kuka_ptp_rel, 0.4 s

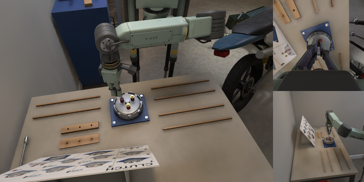R joints -40 115 77 109 62 92 -158, 631 -156 135, 1 0 -100, -99 10 -1, 6. Torso joints 619. Base. Camera 1059 -29 661, -63 -7 -77, -7 100 -4

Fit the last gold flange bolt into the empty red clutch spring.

PTP_REL {A1 -2.27, A2 -0.35, A3 0.19, A4 2.59, A5 0.30, A6 -1.20, A7 -2.01}
GRIP(0.3)
